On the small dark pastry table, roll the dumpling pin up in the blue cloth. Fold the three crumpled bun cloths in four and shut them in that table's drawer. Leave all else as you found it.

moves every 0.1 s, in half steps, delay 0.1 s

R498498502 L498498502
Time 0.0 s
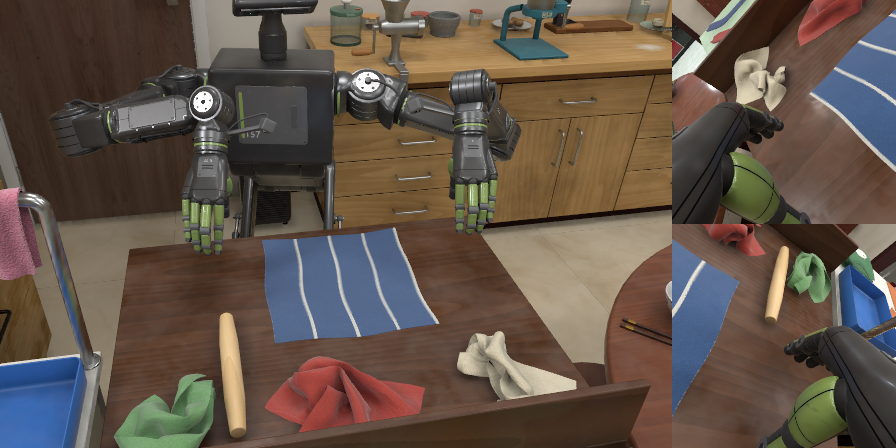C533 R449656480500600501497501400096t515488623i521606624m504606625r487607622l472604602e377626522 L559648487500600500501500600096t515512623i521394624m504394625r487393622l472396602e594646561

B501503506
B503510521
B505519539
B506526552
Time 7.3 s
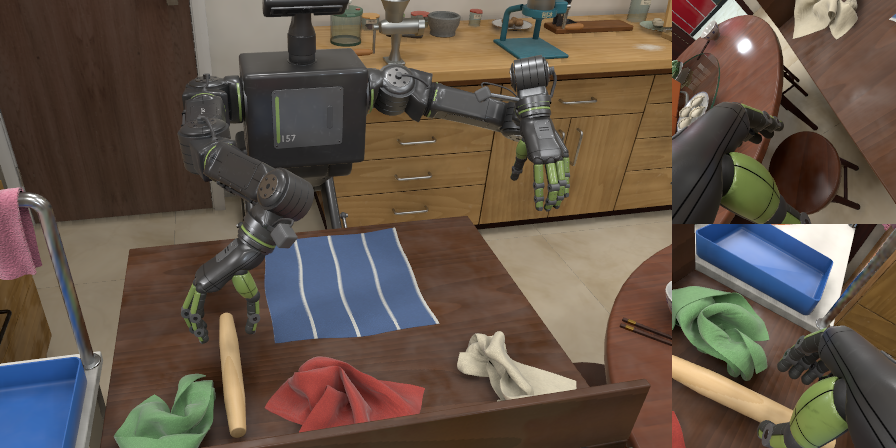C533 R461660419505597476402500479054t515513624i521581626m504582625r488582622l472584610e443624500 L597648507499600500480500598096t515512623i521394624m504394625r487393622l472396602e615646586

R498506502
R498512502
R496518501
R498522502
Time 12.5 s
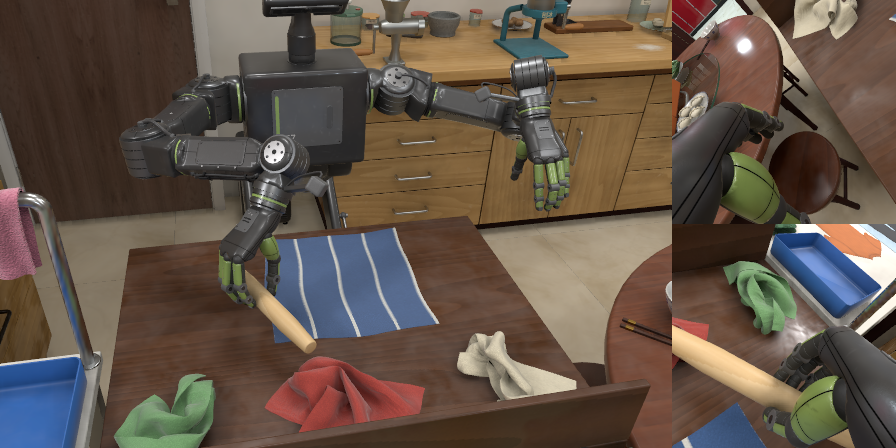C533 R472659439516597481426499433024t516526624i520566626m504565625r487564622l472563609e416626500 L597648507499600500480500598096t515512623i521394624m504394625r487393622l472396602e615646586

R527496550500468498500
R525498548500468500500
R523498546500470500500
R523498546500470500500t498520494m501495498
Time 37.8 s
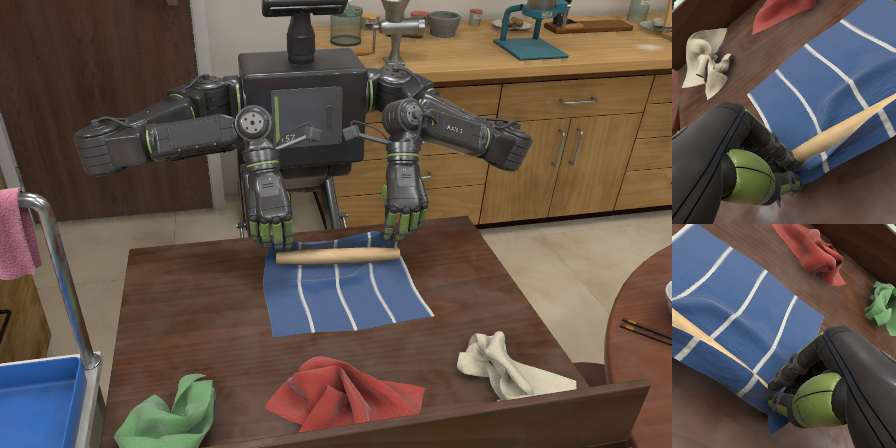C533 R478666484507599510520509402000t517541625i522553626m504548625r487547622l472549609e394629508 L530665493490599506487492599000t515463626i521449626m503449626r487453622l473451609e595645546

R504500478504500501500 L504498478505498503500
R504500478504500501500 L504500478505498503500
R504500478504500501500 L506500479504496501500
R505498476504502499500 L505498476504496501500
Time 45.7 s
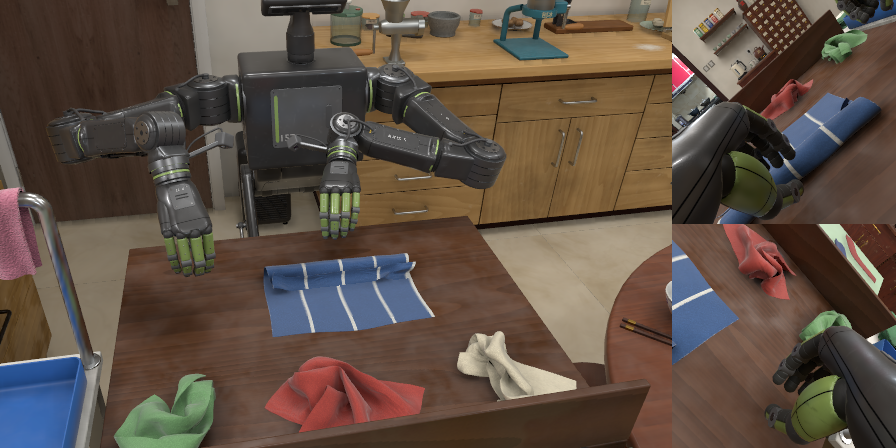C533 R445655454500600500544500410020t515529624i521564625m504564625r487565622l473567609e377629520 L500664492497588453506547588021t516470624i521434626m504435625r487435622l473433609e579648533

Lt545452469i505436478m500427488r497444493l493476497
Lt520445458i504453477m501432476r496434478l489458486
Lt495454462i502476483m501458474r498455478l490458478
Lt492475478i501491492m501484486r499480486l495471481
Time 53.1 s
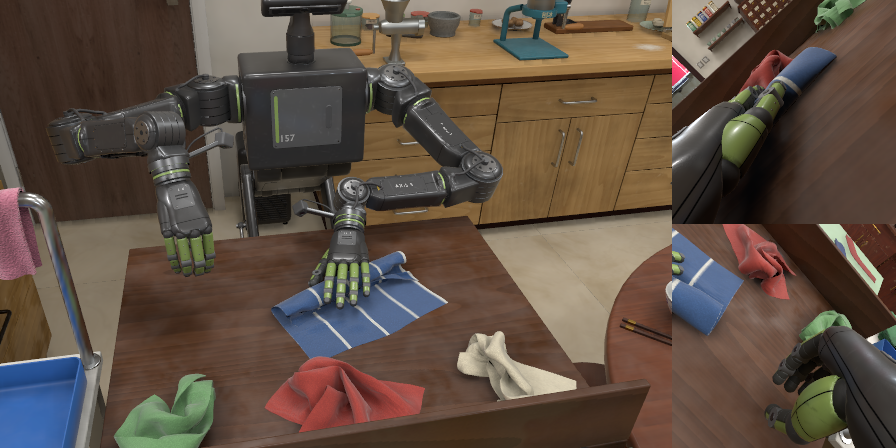C533 R445655454500600500544500410020t515529624i521564625m504564625r487565622l473567609e377629520 L504688468497588453506547588030t556397575i527356596m504346602r482355598l460377585e580659538

hold
Lt497499500i499501502
Lt495498500
L502496502500500500500t497499500
L502492502t501500500i500503504
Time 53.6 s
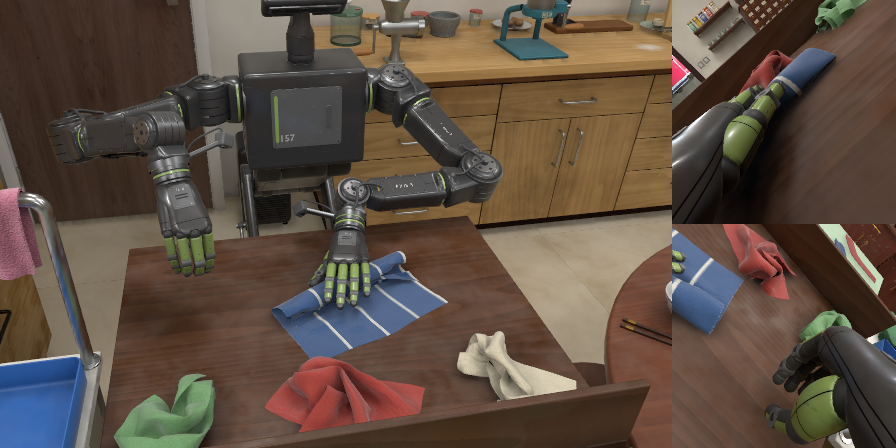C533 R445655454500600500544500410020t515529624i521564625m504564625r487565622l473567609e377629520 L504688467497588453506548588030t555396574i526355595m504346602r482355598l460377585e580659538

L502488502t501500500
L499482504502500500500t501500500i501502502
L496478507i501500499
L493476513500500502500
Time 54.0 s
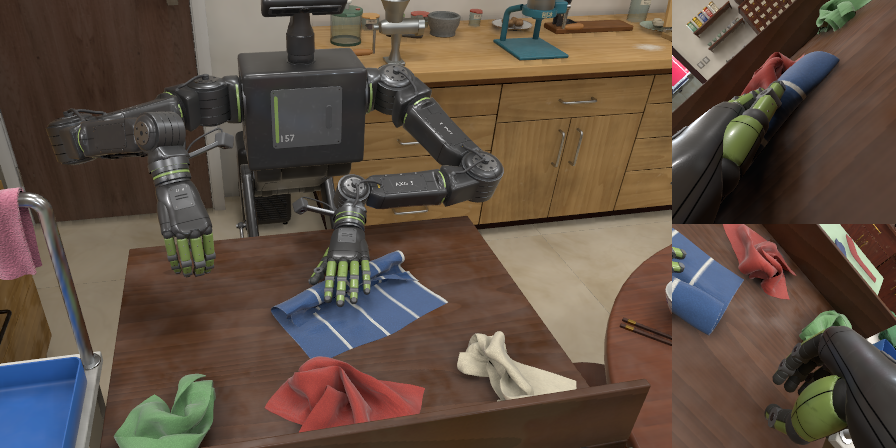C533 R445655454500600500544500410020t515529624i521564625m504564625r487565622l473567609e377630520 L504686468497588453506547588029t555396574i526358599m504346602r482355598l460377585e580658537

L492482519497500504500t499500500
L489488526497500505500t501500500
L488496530t501500500
L486500530
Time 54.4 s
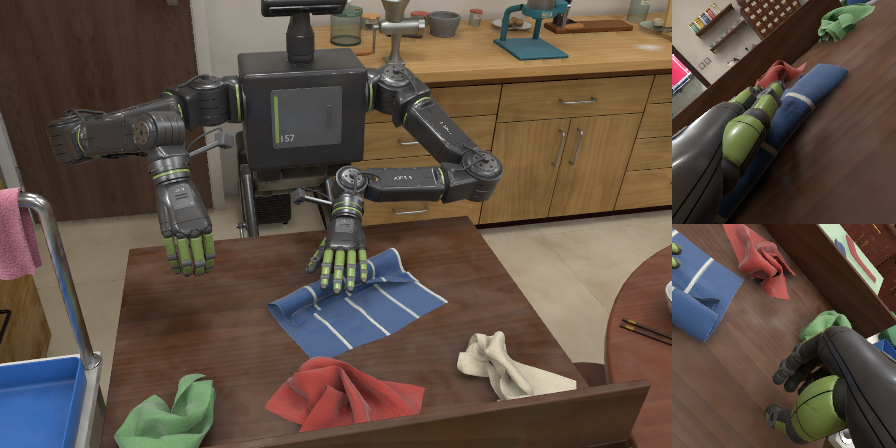C533 R445655454500600500544500410020t515529624i521564625m504564625r487565622l473567609e377629520 L502682471495588452505548588029t555396574i527357597m504346602r482355598l460377585e580658537

L487506526t499500500e493504496
L492510519t501501500
L498512510t499500500
L499512504
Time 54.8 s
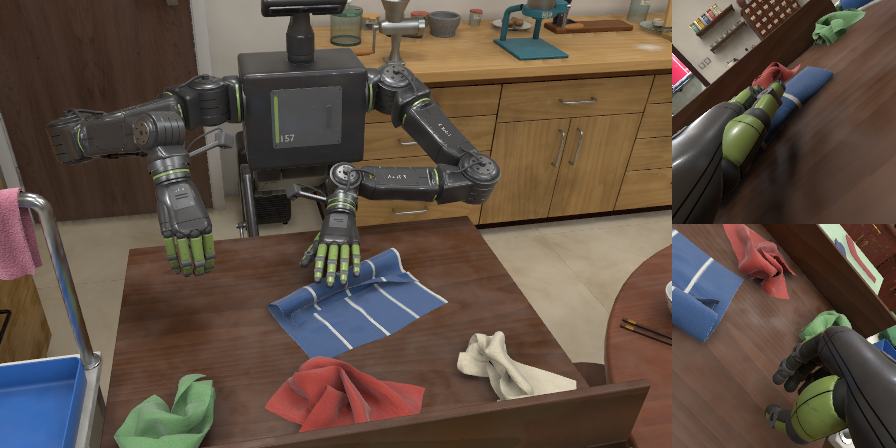C533 R445655454500600500544500410020t515529624i521564625m504564625r487565622l473567609e377629520 L499684476494587452504548587030t556396574i527357596m504346602r482355598l460377585e579659537

L500508502t499499500
hold
hold
Lt501500500
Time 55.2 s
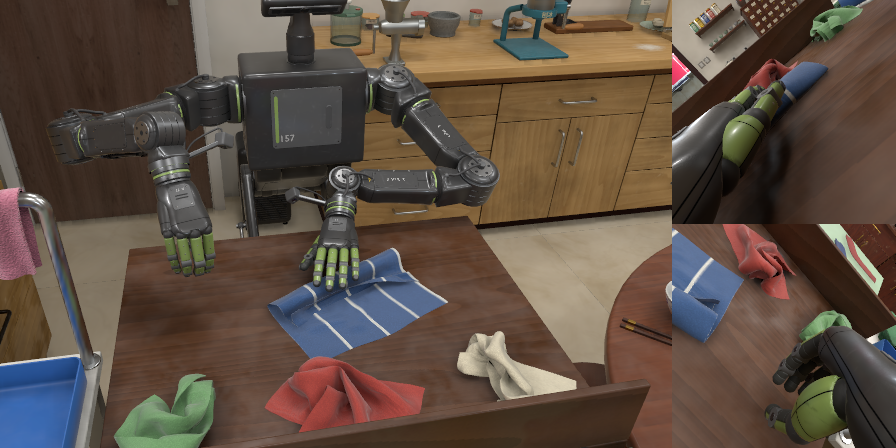C533 R445655454500600500544500410020t515529624i521564625m504564625r487565622l473567609e377629520 L499686476494587452504548587030t556396574i527356596m504346602r482355598l460377585e578661537

hold
L502500500t499500500
Lt497499500
L502502502
L502502502t499500500i499500501
L502502502t501501500
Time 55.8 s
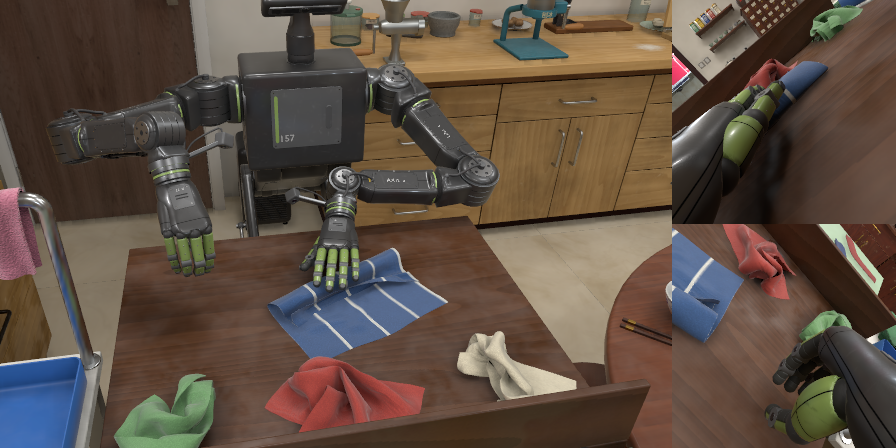C533 R445655454500600500544500410020t515529624i521564625m504564625r487565622l473567609e377629520 L499686476494587452504548587029t554395574i527356596m504346602r482355598l460377585e578661538

L502502502i499502502
L502502500t501500500
L505502497
L508502491i500503503
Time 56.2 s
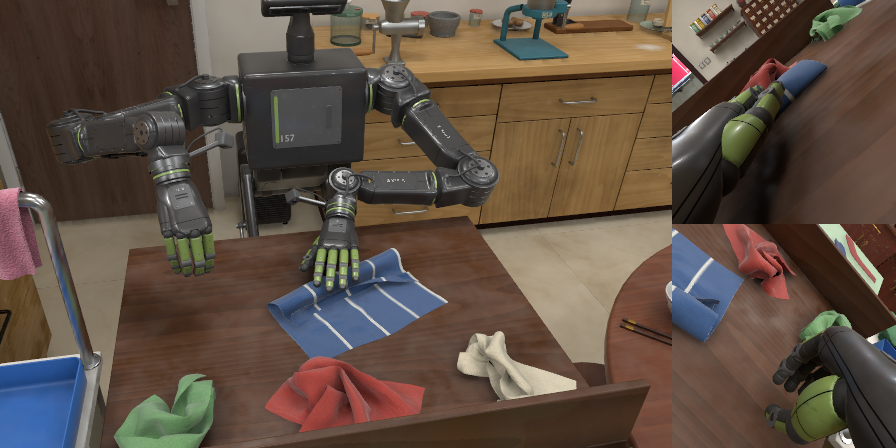C533 R445655454500600500544500410020t515529624i521564625m504564625r487565622l473567609e377629520 L499687476494587451504549587031t555396574i527355595m504346602r482355598l460377585e578661538

L511502488i500503504
L513502486i500504505
L515502485
L514502482
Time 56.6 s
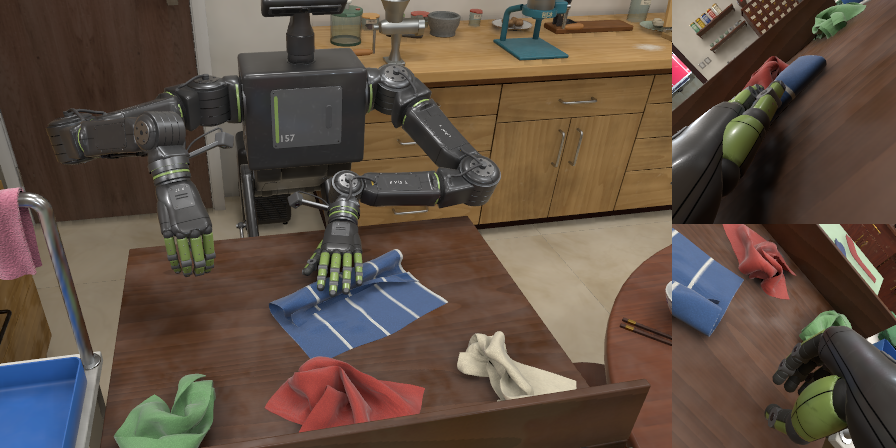C533 R445655454500600500544500410020t515529624i521564625m504564625r487565622l473567609e377630520 L501687474494587451504549587030t555396574i527355594m504346602r482355598l460377585e580661538

L514502480i500505505
L514500480i500504505
L516500481
L516502481
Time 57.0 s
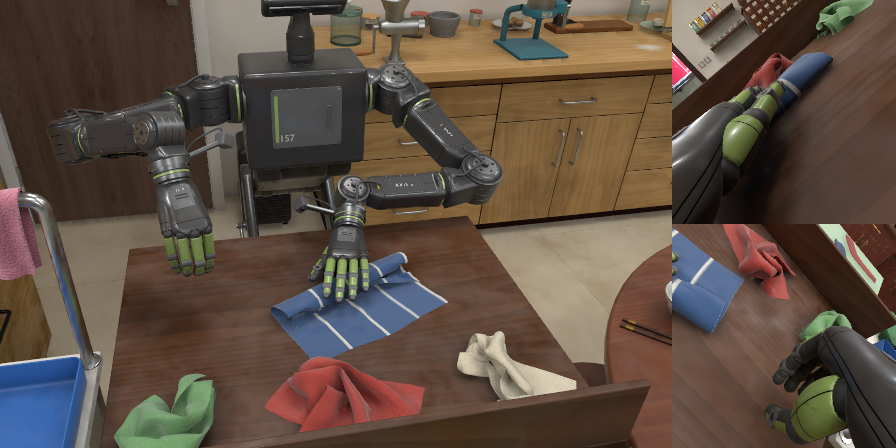C533 R445655454500600500544500410020t515529624i521564625m504564625r487565622l473567609e377630520 L504687470494587451504549587029t555396574i527357597m504346602r482355598l460377585e581661539

L516502481
L516504481i499503503
L514504480
L516504481502498500500
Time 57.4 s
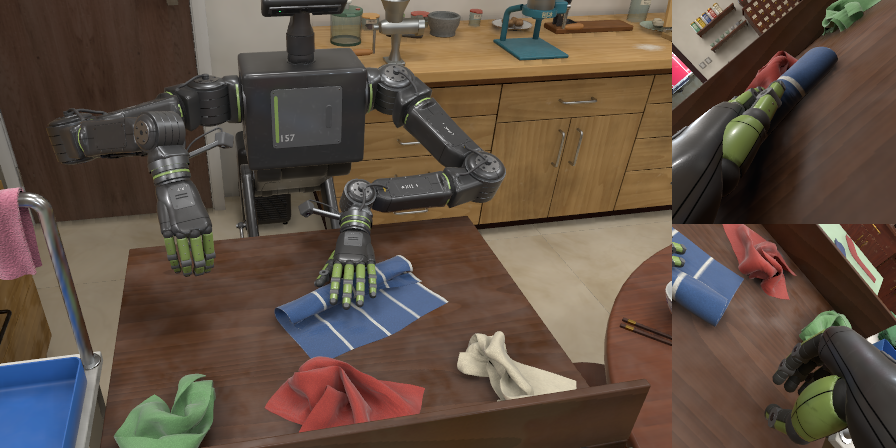C533 R445655454500600500544500410020t515529624i521564625m504564625r487565622l473567609e377630520 L507687465494587451505549587029t556396574i527357598m504346602r482355598l460377585e582660540

L516502481i499501501
L513502484
L510502490t499500501
L507500493i500500501
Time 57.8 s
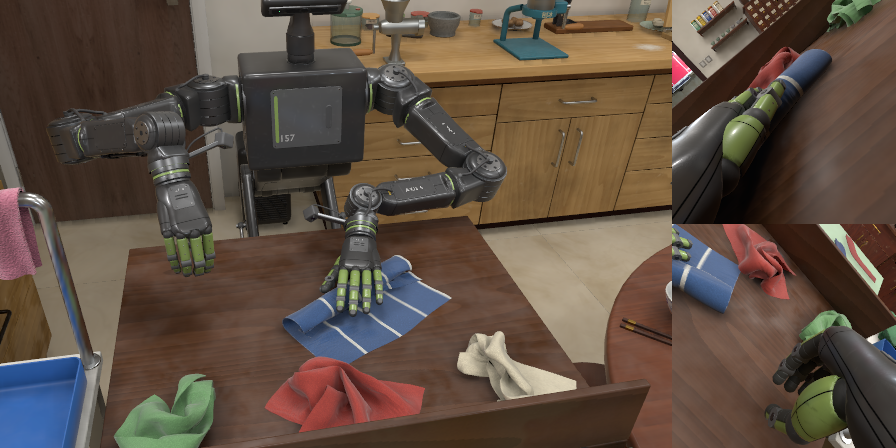C533 R445655454500600500544500410020t515529624i521564625m504564625r487565622l473567609e377630520 L509687461494587451504549587029t556396574i526358598m504346602r482355598l460377585e583659540

Li500499500
Lt500501501
Lt500501501
Lt498500501
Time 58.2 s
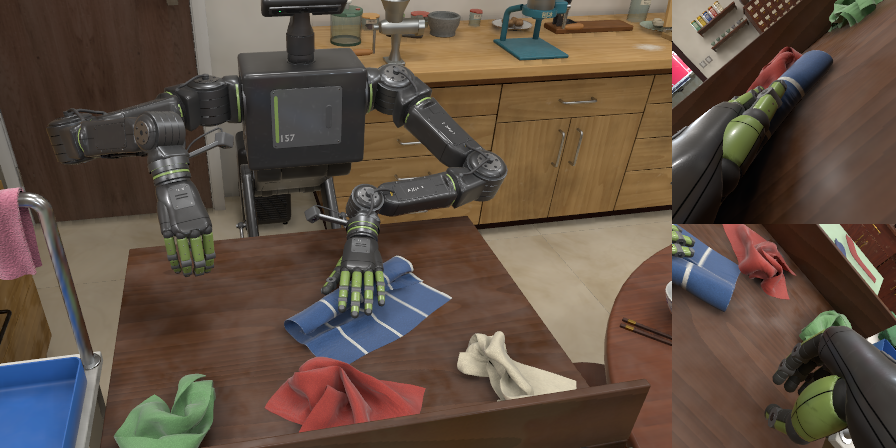C533 R445655454500600500544500410020t515529624i521564625m504564625r487565622l473567609e377630520 L510687461494587451504549587031t557396574i526355596m504346602r482355598l460377585e583659540

Lt497499501i500503502
hold
hold
hold
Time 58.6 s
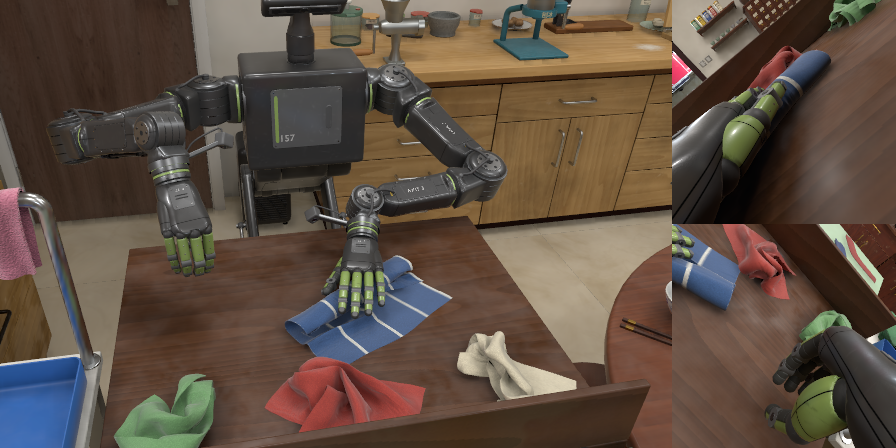C533 R445655454500600500544500410020t515529624i521564625m504564625r487565622l473567609e377630520 L510687461494587451504549587029t556396575i526358598m504346602r482355598l460377585e583659540

Lt499500500
Lt499500500
Li501500500e503482495
Le506460489
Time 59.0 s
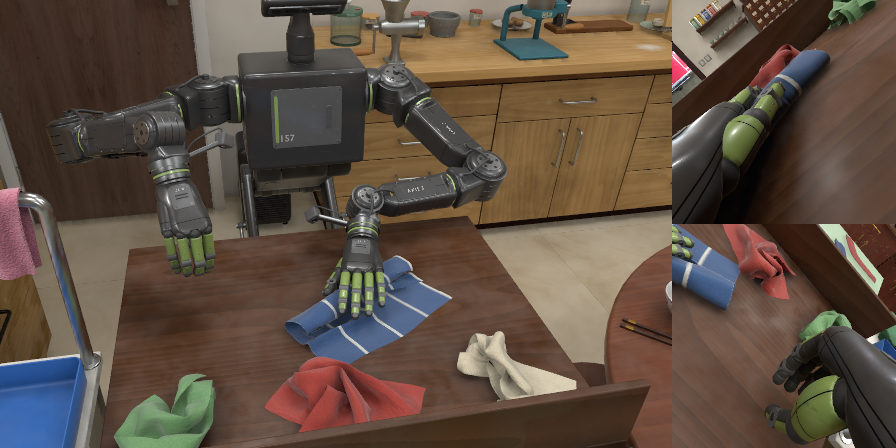C533 R445655454500600500544500410020t515529624i521564625m504564625r487565622l473567609e377630520 L510688461494587452504548587029t555396575i526358597m504346602r482355598l460377585e583659540

Le507452487
L502500502e503450486
L502500502i500499500e498458487
Le499478494
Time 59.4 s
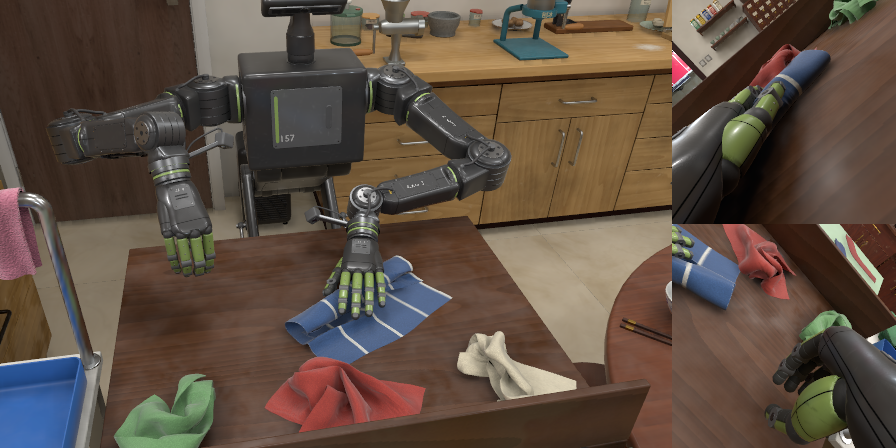C533 R445655454500600500544500410020t515529624i521564625m504564625r487565622l473567609e377630520 L510687461494587452504549587029t555396575i527358597m504346602r482355598l460377585e584650537

hold
Li499501501
Lt500499500i499501502
hold
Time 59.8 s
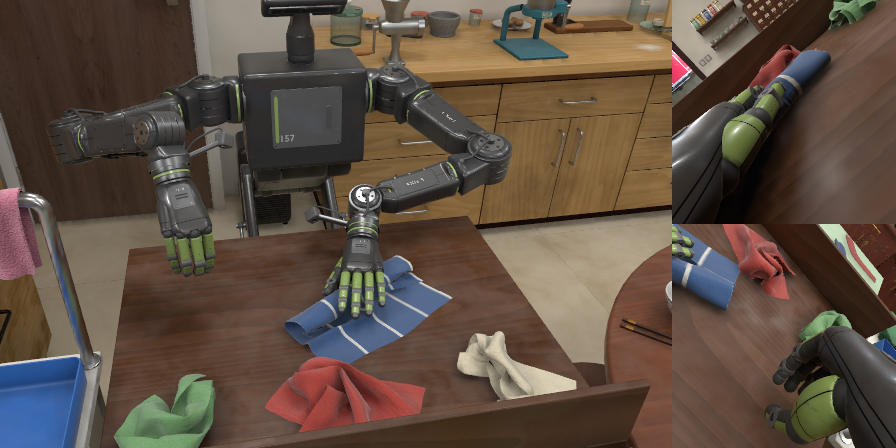C533 R445655454500600500544500410020t515529624i521564625m504564625r487565622l473567609e377630520 L510687461494587452504549587030t555396575i527356596m504346602r482355598l460377585e584647536

hold
Lt496498500i499502502
Lt499500500
L502500502t495498500
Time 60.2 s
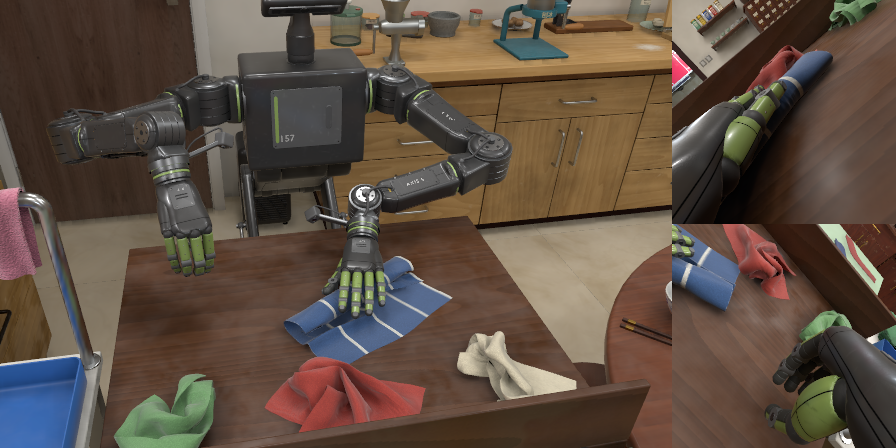C533 R445655454500600500544500410020t515529624i521564625m504564625r487565622l473567609e377630520 L510687460494587451504549587030t556396574i527355595m504346602r482355598l460377585e584647536

L504494503t501500500
L501486504t500499500i500500499
L499478504500498500500t501500500i500500499
L495474503500492502500i500498497
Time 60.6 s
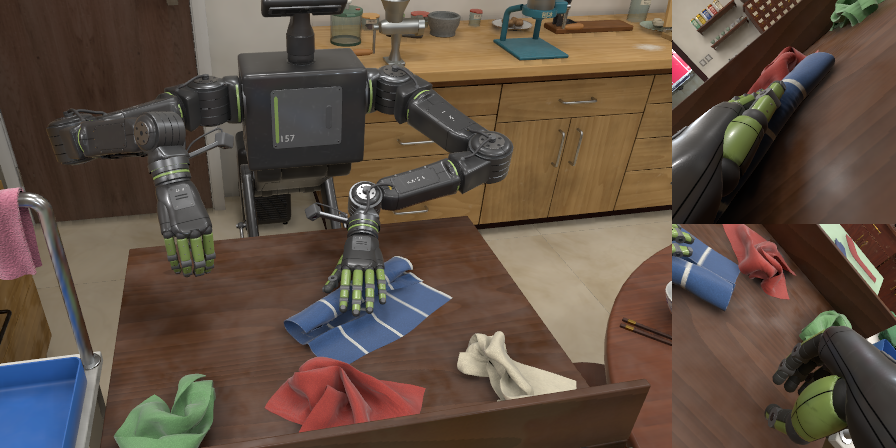C533 R445655454500600500544500410020t515529624i521564625m504564625r487565622l473567609e377630520 L510685461494587452504548587029t556396574i526359600m504346602r482355598l460377585e584646536

L489474502499484504500t500500501
L484478501497478504500
L480484500497474504500t501500500i501497497e457502473
L478488500499474504500t499499500e449502471
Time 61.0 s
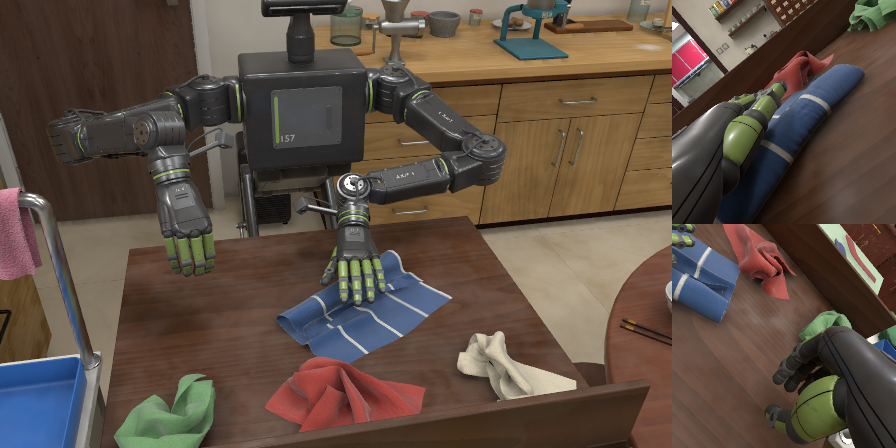C533 R445655454500600500544500410020t515529624i521564625m504564625r487565622l473567609e377630520 L507681461498587450491549587029t557397575i526359600m504346602r482355598l460377585e580646533

L476488497499474504500t499499499i501497496e446504473
L476492497499476504500t501500500i500498497e442504474
L475496495497476504500t499500500i500500499
L473498492498476502500t500501500i500501501
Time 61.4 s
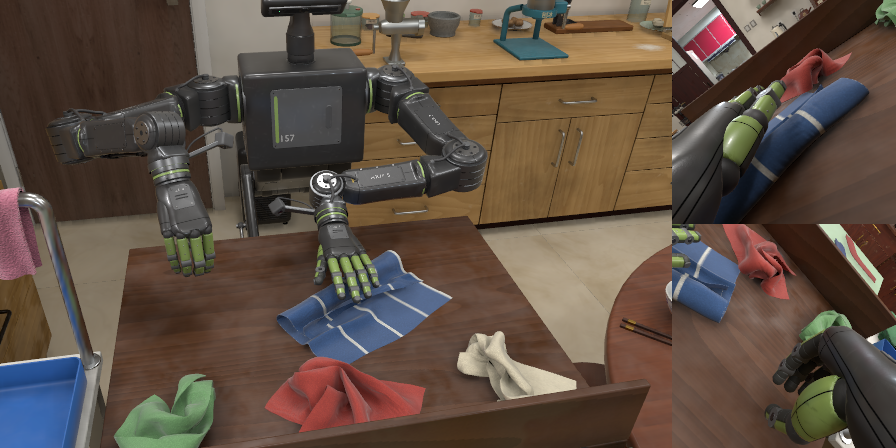C533 R445655454500600500544500410020t515529624i521564625m504564625r487565622l473567609e377629520 L502679460505587450474549583030t557396574i527356596m504346602r482355598l460377585e569646528

L471500490499474504500t499500500i500501501
L469502490499474504500t498499500
L471502490497476504500t499499500
L475502491497476504500t499499500
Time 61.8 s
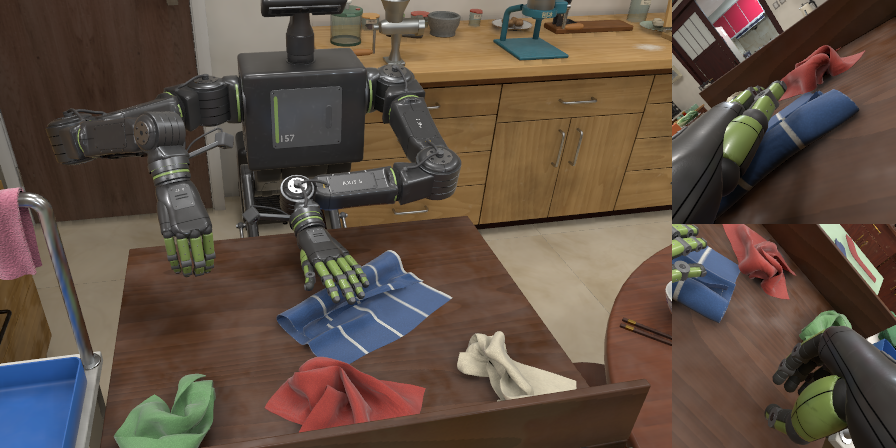C533 R445655454500600500544500410020t515529624i521564625m504564625r487565622l473567609e377629520 L496680458512587451457549576030t556396575i527357597m504346602r482355598l460377585e555649524

L485506493497478504500t501500500
L492508498500484502500
L500512500t501500500
L502512502
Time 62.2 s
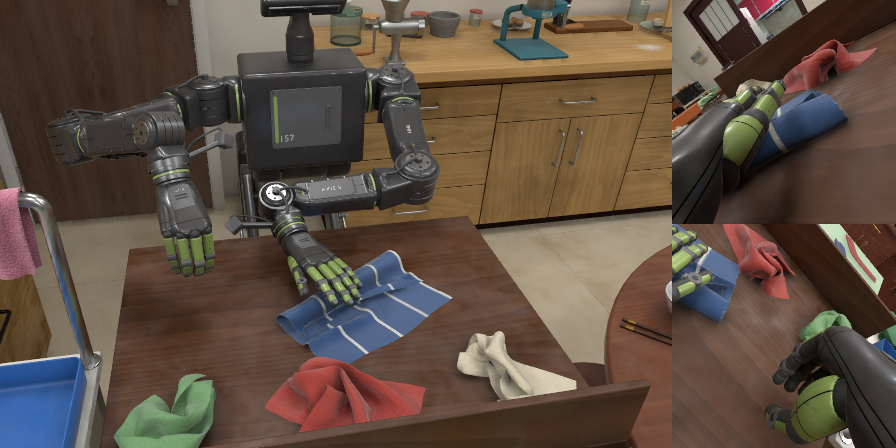C533 R445655454500600500544500410020t515529624i521564625m504564625r487565622l473567609e377629520 L493682456517587453446548569030t556396574i527357597m504346602r482355598l460377585e544651523

L502508502t501500500
Lt499500500
hold
hold
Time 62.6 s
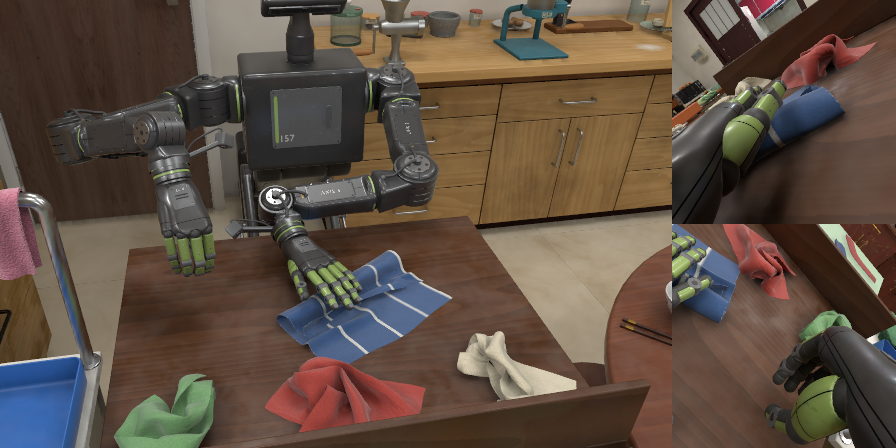C533 R445655454500600500544500410020t515529624i521564625m504564625r487565622l473567609e377629520 L493684456517587453446548569030t556396574i527357597m504346602r482355598l460377585e543652523

L499492506
L495490513
L492488521498502500500e498492498
L487490524498504500500
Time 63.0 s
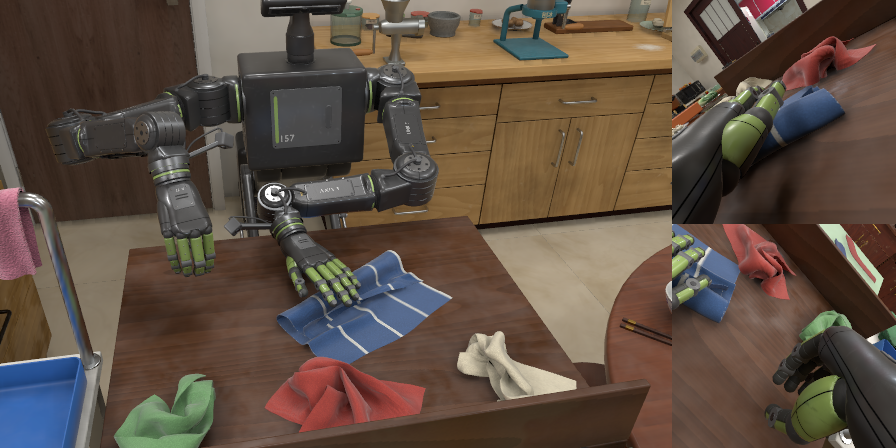C533 R445655454500600500544500410020t515529624i521564625m504564625r487565622l473567609e377629520 L492683458517586453446548569030t556397574i527357597m504346602r482355598l460377585e543652523

L487492524
L485498524500502500500
L488502518
L492506511
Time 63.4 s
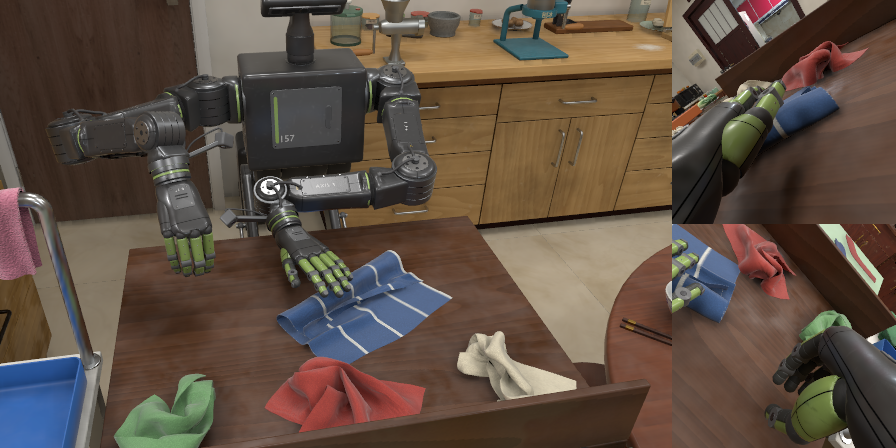C533 R445655454500600500544500410020t515529624i521564625m504564625r487565622l473567609e377630520 L489682462516586452448549570030t556397574i527357597m504346602r482355598l460377585e543652523

L497504505
hold
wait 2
L502500502
L502504500
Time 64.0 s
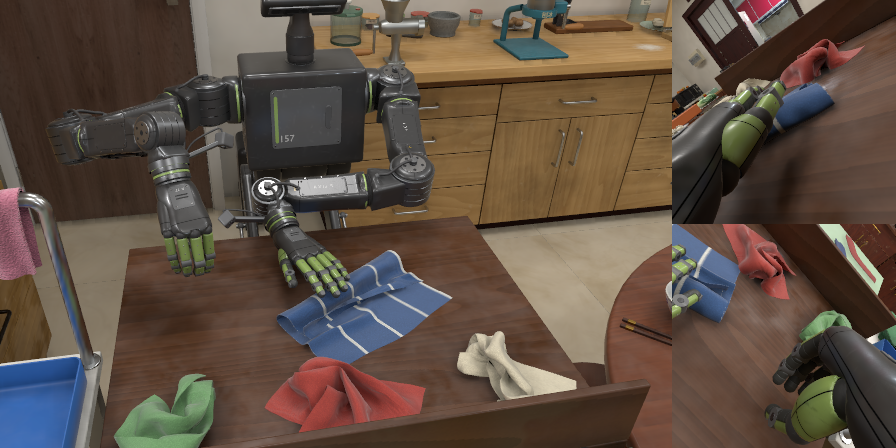C533 R445655454500600500544500410020t515529624i521564625m504564625r487565622l473567609e377630520 L488683463516586452448549570030t556397574i527357597m504346602r482355598l460377585e542652523

L500506500
L500506500
L500504502
L502504502
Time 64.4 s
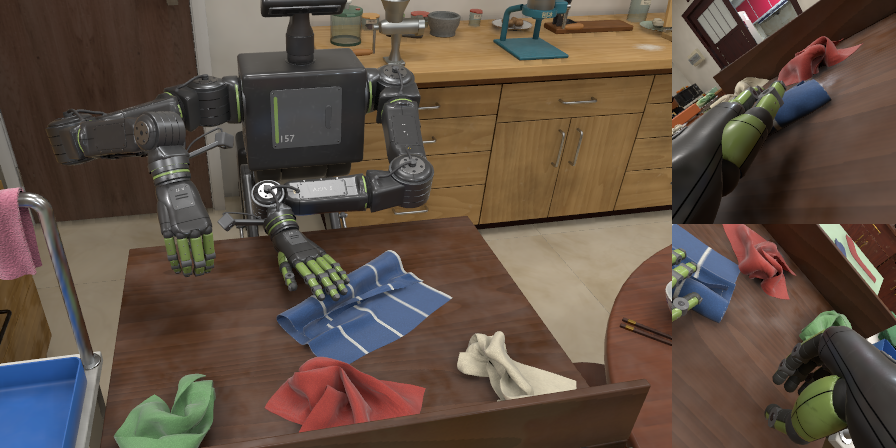C533 R445655454500600500544500410020t515529624i521564625m504564625r487565622l473567609e377630520 L488685463516586452448549570030t556397574i527357597m504346602r482355598l460377585e541653523

L502506502
L500506502
L500504502
Ll500502503
